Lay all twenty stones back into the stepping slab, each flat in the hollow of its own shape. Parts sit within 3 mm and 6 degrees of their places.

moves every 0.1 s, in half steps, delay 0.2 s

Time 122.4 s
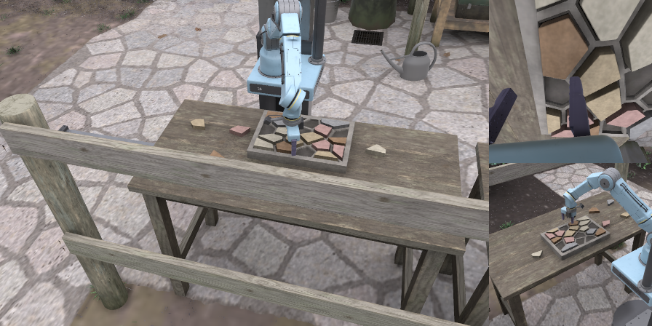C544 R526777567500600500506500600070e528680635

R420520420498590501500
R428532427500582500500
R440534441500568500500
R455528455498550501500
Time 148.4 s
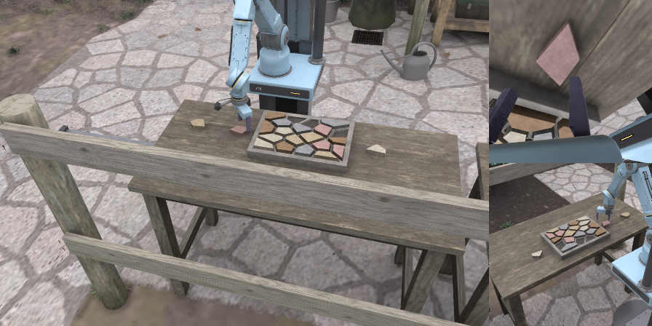C544 R476783611500600500454499589069e494665655

R494504501500496500500
hold
hold
R500516500e503510489
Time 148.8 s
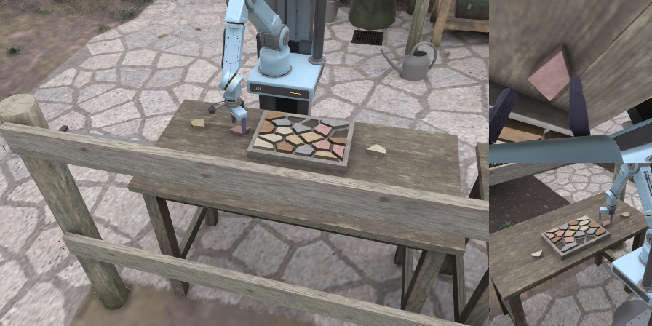C544 R472786612500600500447500585069e487668655

R499532498498500501500e499518479
R499534498e495518480
R500522500500500500460e494514487
R502512499500500500460e499508494
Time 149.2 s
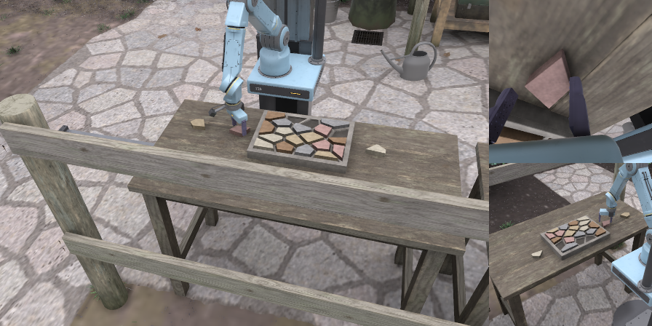C544 R472790612500600500447500585069e487670652

R502504496500500500460e501502497
R501500497500500500460e502500499
R499498498500500500490
R500498500500500500490
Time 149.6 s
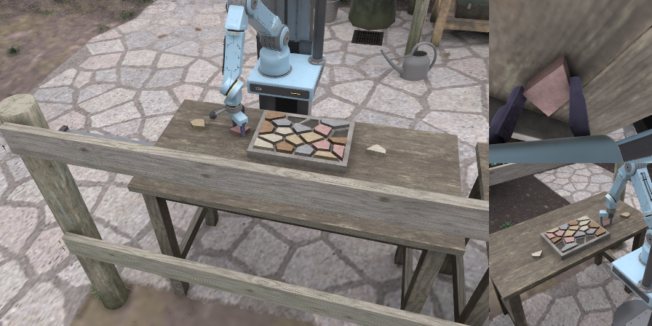C544 R472792612500600500447500585055e487672650

R500500500500500500490
hold
hold
R508476497500498500500
R520452495
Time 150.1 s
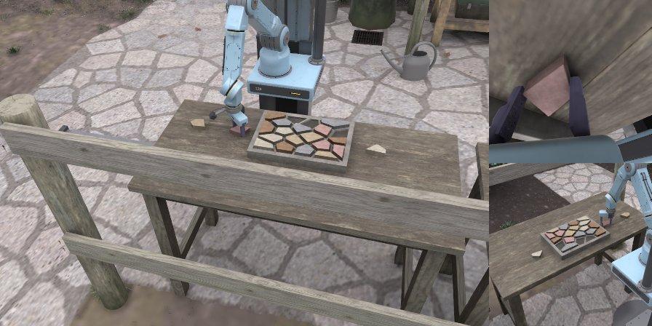C544 R472792611500600500447500585054e487672650

R551432487498494501500
R577426480500488500500
R598438476500486500500
R606462474500486500500
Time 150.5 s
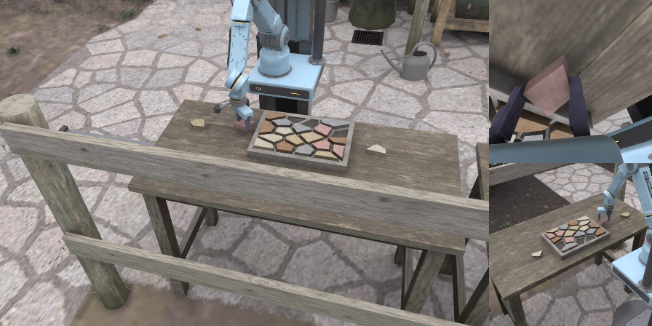C544 R480781609499600499444500583054e492666655

R608484473502486499500
R611494473502484499500e558500483
R608500473500484500500e559504482
R611500473500486500500e557508481
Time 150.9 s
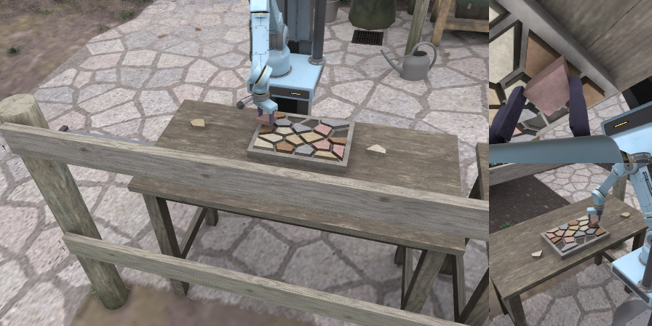C544 R503774604500600500435500576054e505661657

R609500475500486500500e552510482
R610500472499484498500e552512482
R608500473499484498500
R607500476500486500500
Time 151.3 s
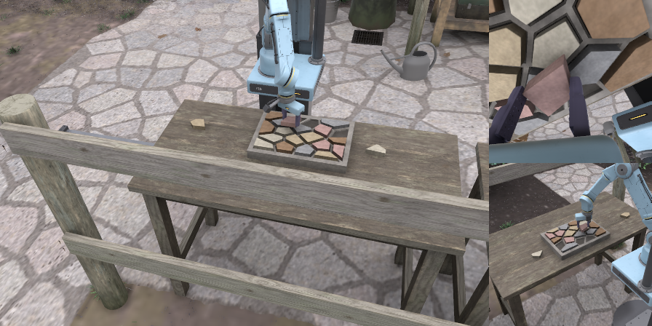C544 R525774599499600500427499569054e518663653

R609502475500486500500
R610504472500484500500
R603508473500486500500
R597510477499486498500
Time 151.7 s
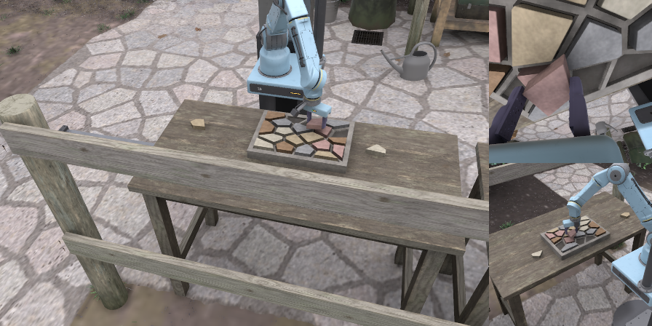C544 R552774593499600500419499559054e530667648

R574510482499490498500
R545506489500494500500
R520502495
hold
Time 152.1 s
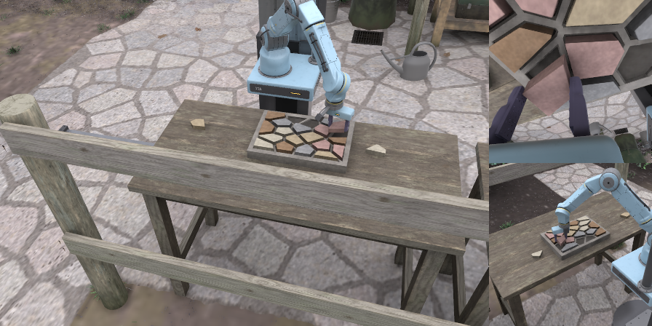C544 R570776589499600500414499552054e540674643

hold
hold
R500510500497500499500
R501522502496498498500
R501526502497498499500e510510494
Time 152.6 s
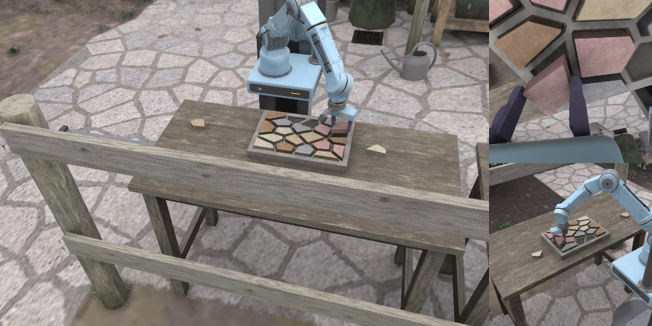C544 R572777588499600500414499551054e541675643

R500526500e512512493
R501522502e507510493
R498516501
hold
